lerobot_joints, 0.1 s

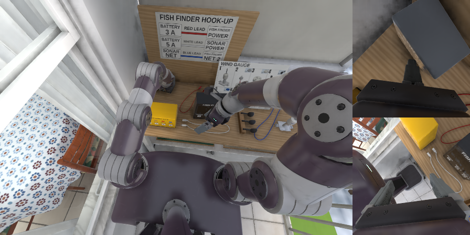R joints -5 -6 13 135 37 42 94, 288 -78 284, -2 41 -91, 88 -42 -20, 94. L joints -7 70 -1 71 -42 24 -104, 650 181 63, 37 23 -90, 54 -84 1, 0. Torso joints 748. Base. Camera 8 8 807, 48 6 -87, 12 -99 0
{"right_j1.pos": -5.0, "right_j2.pos": -6.0, "right_j3.pos": 13.3, "right_j4.pos": 135.3, "right_j5.pos": 37.1, "right_j6.pos": 42.3, "right_j7.pos": 93.9, "right_grip.pos": 100, "left_j1.pos": -6.8, "left_j2.pos": 69.5, "left_j3.pos": -0.5, "left_j4.pos": 71.5, "left_j5.pos": -42.0, "left_j6.pos": 24.3, "left_j7.pos": -104.1, "left_grip.pos": 0, "t1.pos": 748.4, "forward.pos": 0.0, "left.pos": 0.0, "turn_left.pos": 0.0}

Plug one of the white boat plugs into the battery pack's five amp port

{"right_j1.pos": -5.0, "right_j2.pos": -6.0, "right_j3.pos": 13.3, "right_j4.pos": 135.3, "right_j5.pos": 37.2, "right_j6.pos": 42.3, "right_j7.pos": 93.9, "right_grip.pos": 100, "left_j1.pos": -9.5, "left_j2.pos": 69.6, "left_j3.pos": -0.3, "left_j4.pos": 71.0, "left_j5.pos": -42.1, "left_j6.pos": 25.7, "left_j7.pos": -101.7, "left_grip.pos": 0, "t1.pos": 748.4, "forward.pos": -0.1, "left.pos": 0.0, "turn_left.pos": 0.0}
